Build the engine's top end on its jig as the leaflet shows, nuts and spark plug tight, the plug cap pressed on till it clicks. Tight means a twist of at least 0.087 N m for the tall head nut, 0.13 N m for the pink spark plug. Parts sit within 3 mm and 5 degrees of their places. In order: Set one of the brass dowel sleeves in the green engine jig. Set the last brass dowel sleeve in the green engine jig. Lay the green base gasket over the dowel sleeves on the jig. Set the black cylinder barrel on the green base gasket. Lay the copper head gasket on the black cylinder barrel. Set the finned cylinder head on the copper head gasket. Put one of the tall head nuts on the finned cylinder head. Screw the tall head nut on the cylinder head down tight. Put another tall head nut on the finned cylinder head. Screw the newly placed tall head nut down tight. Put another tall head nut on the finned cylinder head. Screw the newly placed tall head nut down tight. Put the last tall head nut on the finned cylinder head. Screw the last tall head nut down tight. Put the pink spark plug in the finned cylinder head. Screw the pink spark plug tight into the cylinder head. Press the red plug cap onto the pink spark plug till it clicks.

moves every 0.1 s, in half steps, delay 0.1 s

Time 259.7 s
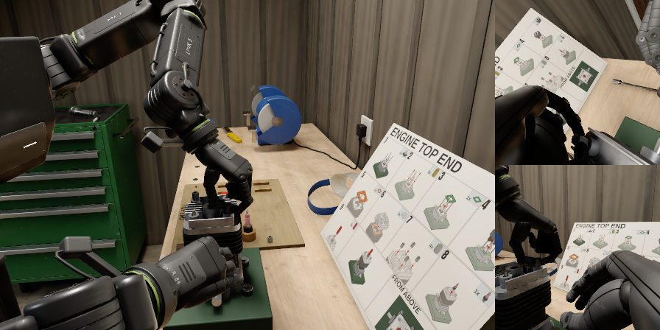C521 R480572347495563578587464535011t513527605i518551605m503551605r490552602l477553592e395555273 L489569377499600502414498551001t514472590i518454592m505464557r492467551l482467546e460487454

L496498501498616502500e496518550
L498498500498604500500m500500497r500500498l500499498
L498498500496598499500
L498498500496596499500
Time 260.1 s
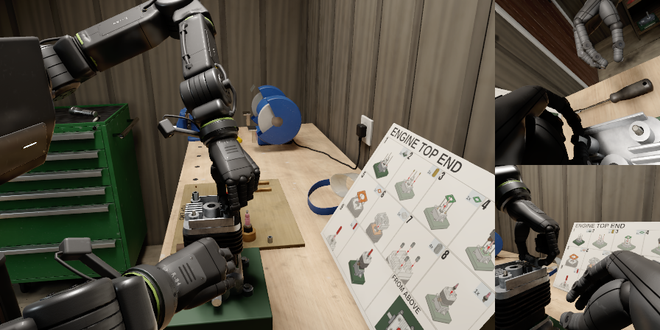C521 R480572347495562578586464535011t513527605i518551605m503551605r490552602l477553592e395555273 L489569377500600502462498592001t514472590i518454592m506464554r492467549l482466544e460492462

L498498502496602501500t502493497m500499499r500499499l500499499
L496498501498616502500
L496498501498632502500e529598455
L494498501498642502500
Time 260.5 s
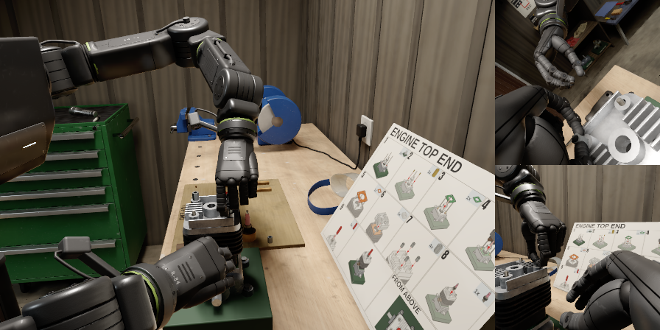C521 R480572347495563578586464535011t513527605i518551605m503551605r490552602l477553592e395555273 L488569376501600502524498597001t515472590i518454593m506463553r492466548l482465543e465510463

L494498501497636504500r500499499e524542399
L493498503497596504500
hold
hold
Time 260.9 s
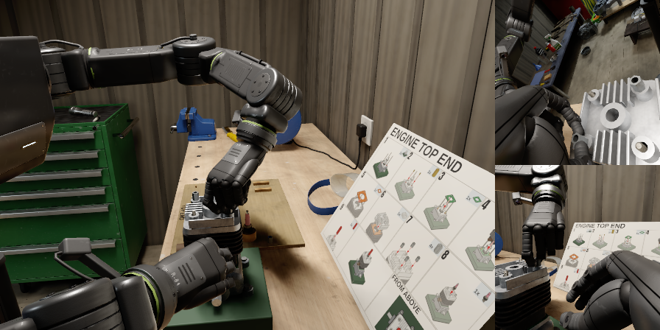C521 R480573347495562578586464535011t513527605i518551605m503551605r490552602l477553592e395555273 L488569376499600500575501566001t515472590i518454592m506463553r492465548l482465543e468516451

Lt502495498r500499499
Li499508495
Li499509494
Lt501497499i500504498
